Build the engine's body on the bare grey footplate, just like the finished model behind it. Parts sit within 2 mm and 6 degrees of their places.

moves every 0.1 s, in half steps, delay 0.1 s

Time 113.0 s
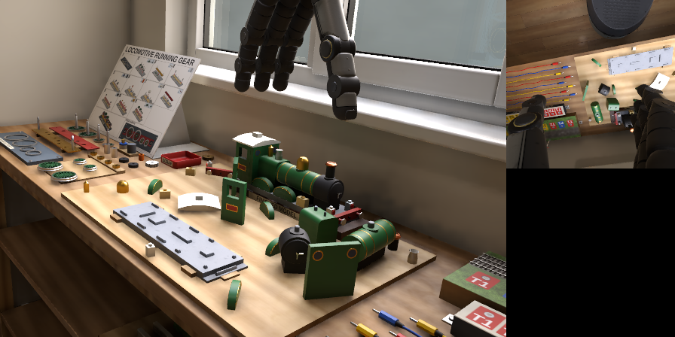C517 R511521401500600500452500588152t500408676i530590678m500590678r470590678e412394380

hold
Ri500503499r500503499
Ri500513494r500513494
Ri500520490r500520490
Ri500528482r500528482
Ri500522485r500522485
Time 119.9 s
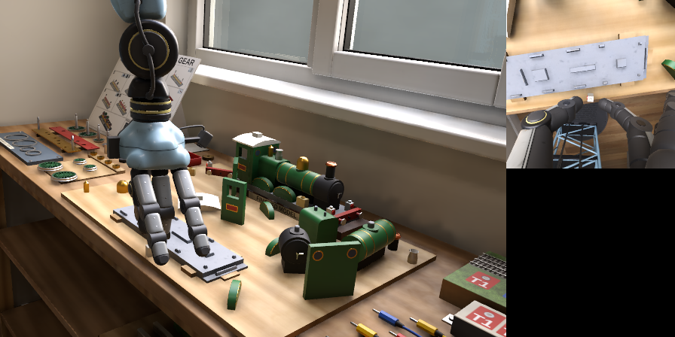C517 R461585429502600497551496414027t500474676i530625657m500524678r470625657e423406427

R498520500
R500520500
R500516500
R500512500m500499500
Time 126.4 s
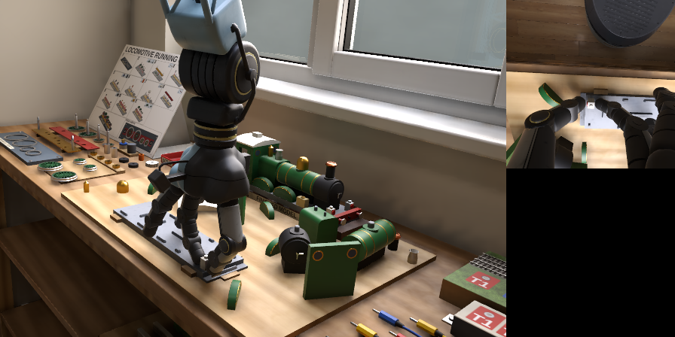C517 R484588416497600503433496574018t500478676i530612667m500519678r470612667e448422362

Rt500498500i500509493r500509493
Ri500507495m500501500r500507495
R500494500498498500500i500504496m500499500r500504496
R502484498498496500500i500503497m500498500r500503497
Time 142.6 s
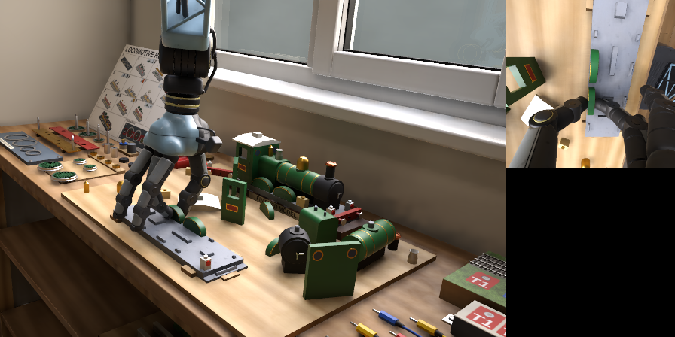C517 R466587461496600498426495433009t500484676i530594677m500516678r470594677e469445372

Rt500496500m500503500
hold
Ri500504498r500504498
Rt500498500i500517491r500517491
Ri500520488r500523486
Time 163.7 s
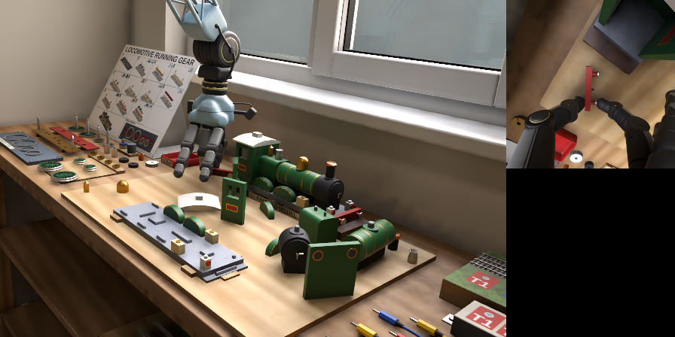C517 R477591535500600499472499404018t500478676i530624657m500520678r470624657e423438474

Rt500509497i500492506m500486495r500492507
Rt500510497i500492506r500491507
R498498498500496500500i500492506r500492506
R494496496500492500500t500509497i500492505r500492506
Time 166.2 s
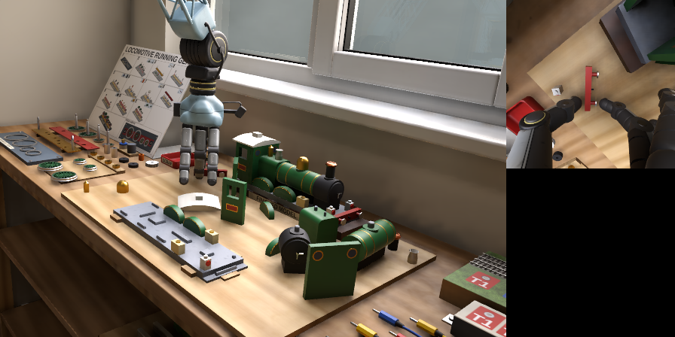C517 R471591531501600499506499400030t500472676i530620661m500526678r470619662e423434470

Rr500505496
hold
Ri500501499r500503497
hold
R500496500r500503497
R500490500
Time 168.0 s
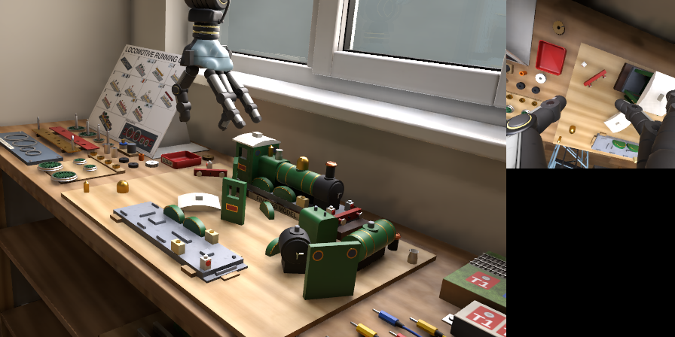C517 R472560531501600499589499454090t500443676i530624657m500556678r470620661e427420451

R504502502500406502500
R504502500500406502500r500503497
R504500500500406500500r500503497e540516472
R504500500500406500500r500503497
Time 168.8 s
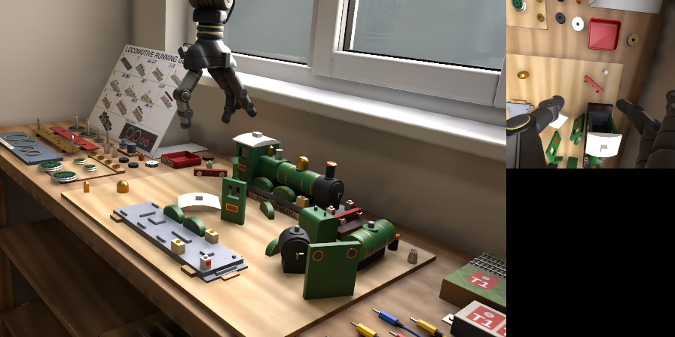C517 R474560532501600501566499575093t500441676i530624657m500557678r470616664e441425441

R504502500500406502500r500506495
R506500500500406502500
R504500502498406500500
R504500502498406500500r500505496e536528478
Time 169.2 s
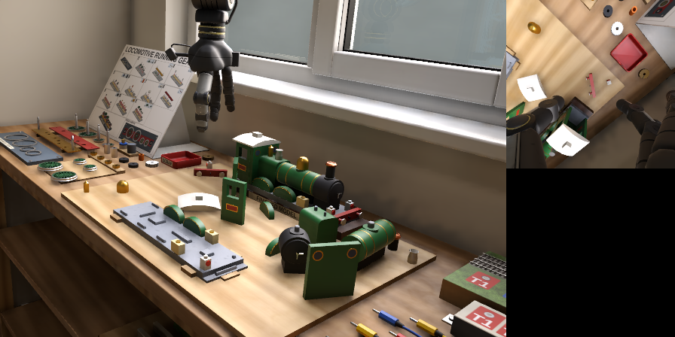C517 R475560532500600501506499600093t500441676i530624657m500557678r470617664e449430436

R504506500498406500500r500505496
R506512500500406502500r500505496
R504526502500406502500r500505496
R506548502500406500500e544556490
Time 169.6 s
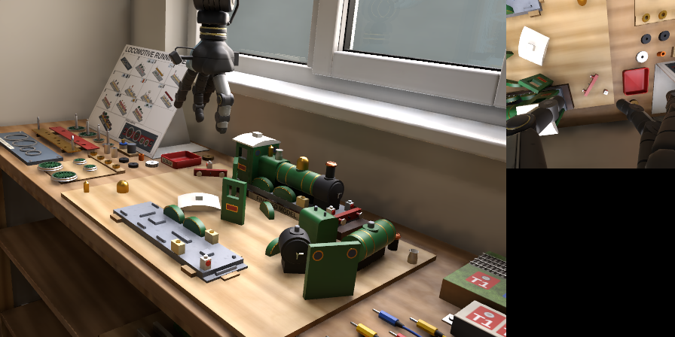C517 R475561532500600500443500582093t500441676i530624657m500557678r470622660e456436432

R506570502500406500500e546568496
R504584500500408500500e546574500
R504582500500418500500r500502498e540570504
R502574500500432500500e532562504
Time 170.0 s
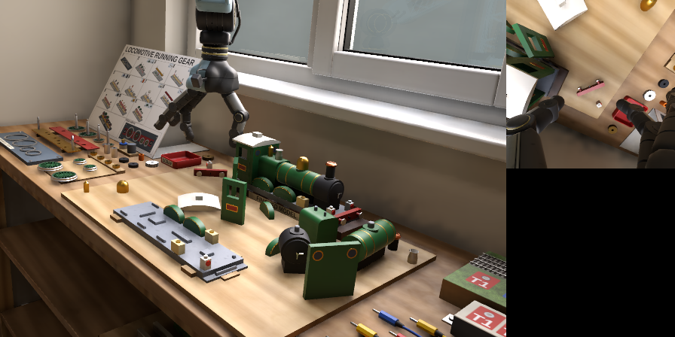C517 R476575533500600500403500523093t500441676i530624657m500557678r470623659e467453431

R502554500500452500500e522546504
R502532500500472500500
R500512500500488498500
R500504500
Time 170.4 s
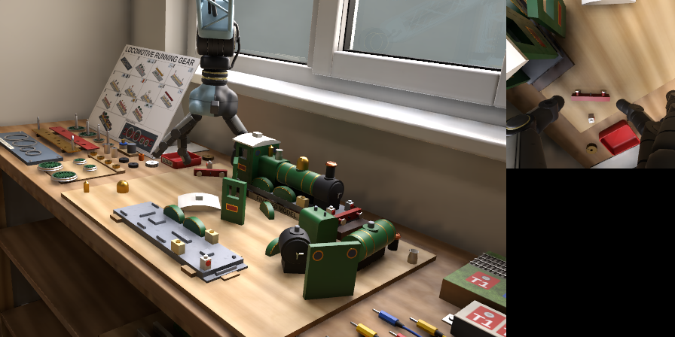C517 R477585533500600500400500494093t500441676i530624657m500557678r470623659e470459432

hold
hold
hold
R498508500502500502500
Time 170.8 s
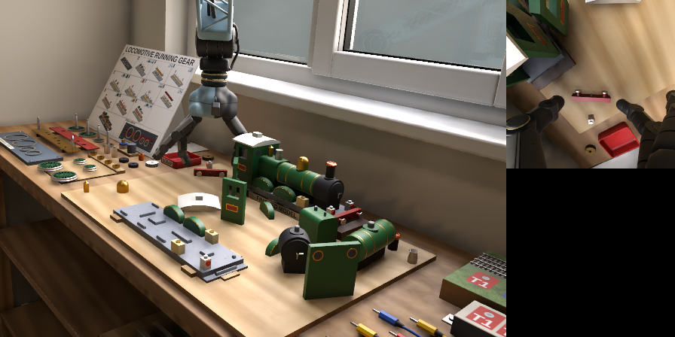C517 R477585533501600500400501493093t500441676i530624657m500557678r470623659e470459432

R498514502
R500520502
R500520502t500501500m500499500r500502498
R500516500t500505500m500495500
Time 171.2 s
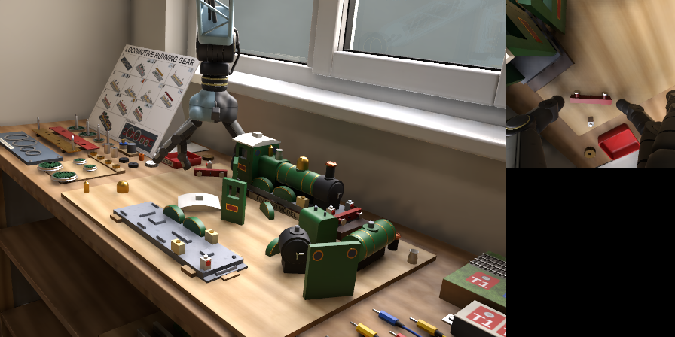C517 R477588533500600501400500493093t500441676i530624657m500557678r470623659e470461432

R500512500t500508500m500492500
Rt500501500m500499500
Rt500505500i500497503m500491500r500501499
Rt500501500i500501500m500498500r500503497
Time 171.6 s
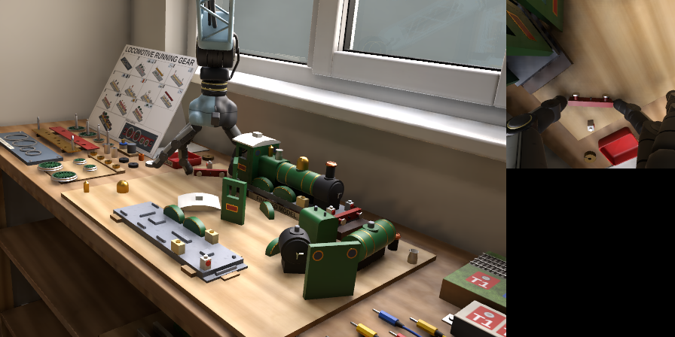C517 R477591533500600501400500493084t500445676i530624657m500553678r470622660e471462433

Rt500504500m500495500
Rt500501500i500501499
Rt500507500i500496503m500489499r500501499
R500492498t500512499i500493506m500481497r500497502
R500480498t500514498i500493506m500479496r500494505
R500456500t500511499i500492506m500483498r500493505
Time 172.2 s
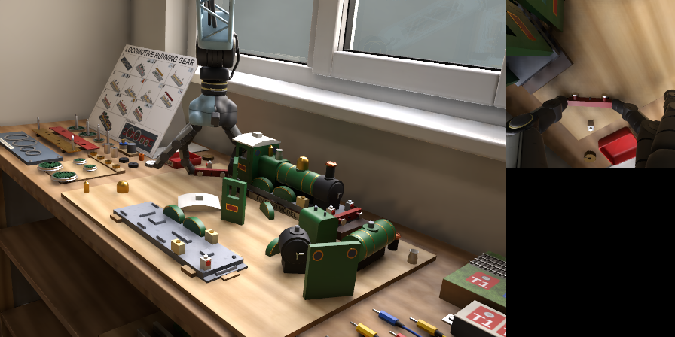C517 R477590533500600501400500493075t500448676i530620661m500546678r470617664e470461432

R498432500500502500500i500492506m500485498r500495504e492468480
R500414496500508500500t500508500i500492506m500488499r500495503e488456474
R502408486500518500500t500506500i500492505m500491499r500494504
R504404474500536500500i500492505m500492499r500496502
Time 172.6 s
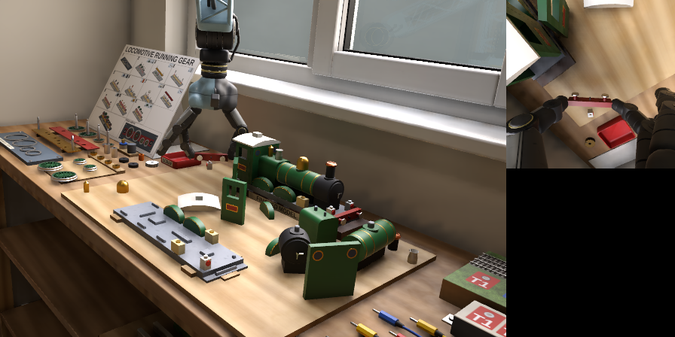C517 R477576533500600501400500496075t500448676i530611668m500547678r470610669e468452428

R504406460500556500500t500505499i500493504m500493499r500497502
R506416444500574500500i500494503
R507430436500586502500t500506499m500491499r500497501e458420452
R509454432500592502500t500506500i500496502r500499501e458430456
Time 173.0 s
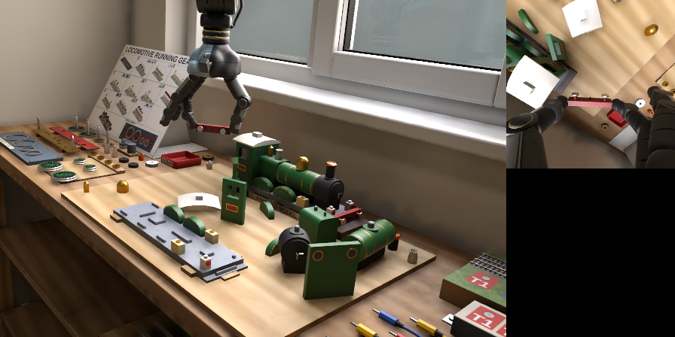C517 R478558524501600502407500537076t500448676i530602672m500547678r470606671e460435419

R511476432500594500500r500499501e460440466
R509494432500596500500r500498501
R509498434500594500500r500502499
R509500432500594500500
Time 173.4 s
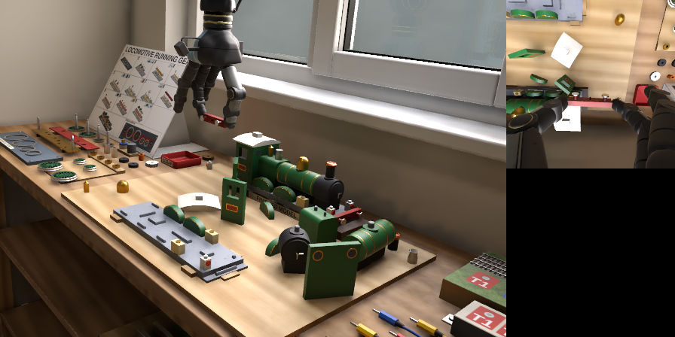C517 R479554510501600502449499586075t500448676i530600674m500547678r470604673e451423413

R509500436498588500500r500501499
R504500458498558500500r500503498
hold
Rr500501499
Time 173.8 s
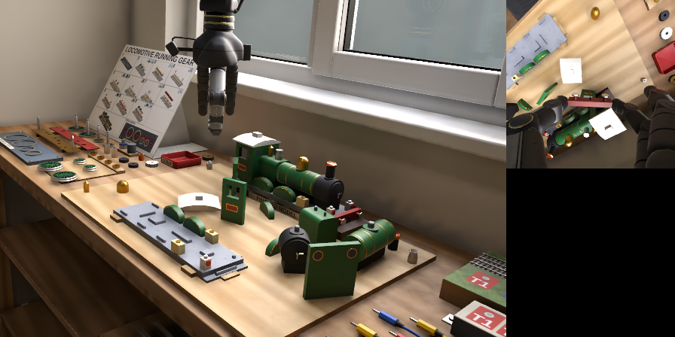C517 R481554500502600501496499600075t500448676i530600674m500547678r470606671e445417412

R500500500r500501499
R500500500500500500500
Rr500498501
hold
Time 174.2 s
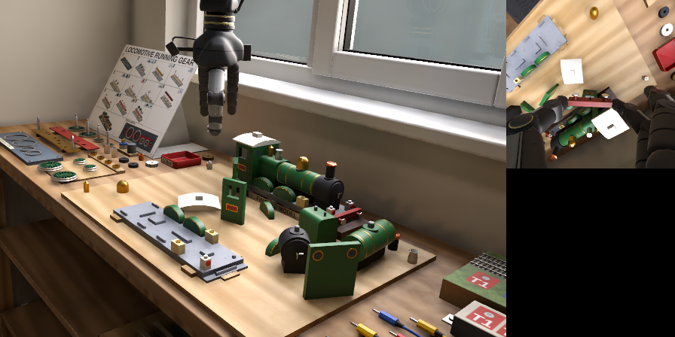C517 R481554500501600500497500600075t500448676i530600674m500547678r470609669e445417412

R502498486500518500500
R506498460500554500500r500496502e478480488
R509498440502584500500e466468486
R509500432502594500500e458464488
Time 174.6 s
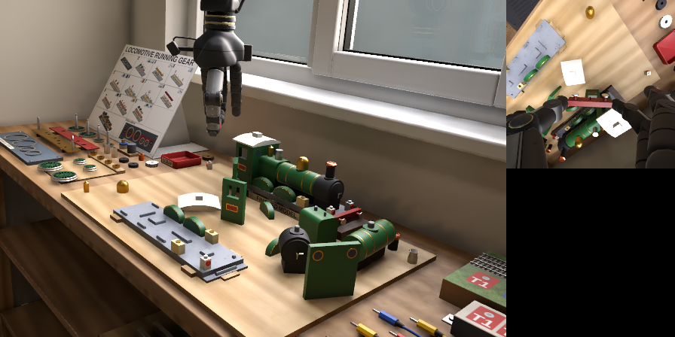C517 R482554495501600500521500598075t500448676i530600674m500547678r470605672e441413410

R509500432500596500500r500496502e458466494
R509500432500594500500e458470496
R509498432500594500500e460472496
R509498432500594500500e462474496
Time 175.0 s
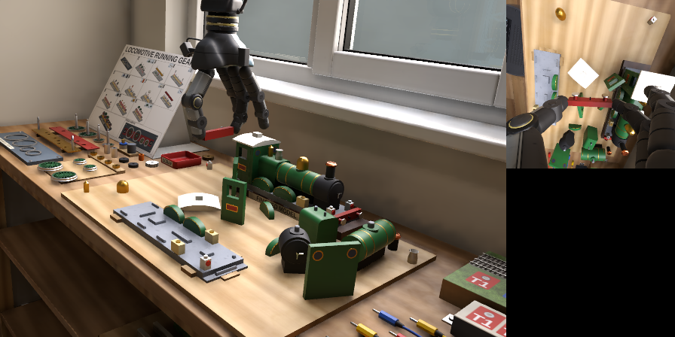C517 R484554482501600500577499564075t500448676i530600674m500547678r470601673e433407409

R507498434500594500500e466476498
R509498434498594500500e468478500
R509500432498594500500e470482500
R509500432500594500500e472484498
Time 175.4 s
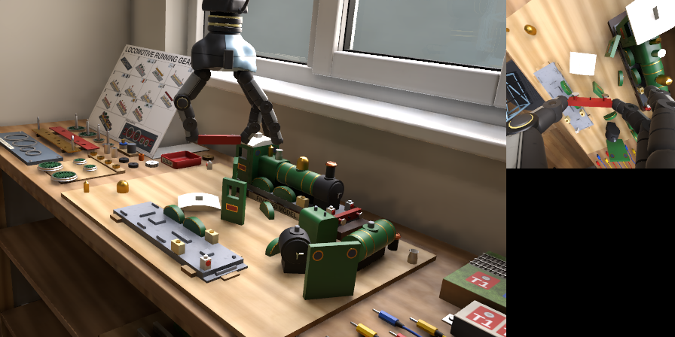C517 R485553468501600499600499503075t500448676i530600674m500547678r470600674e426403409

R509500432500594500500e474484498
R511498434500594498500e476486500
R509500434498594500500
R509500434500594500500
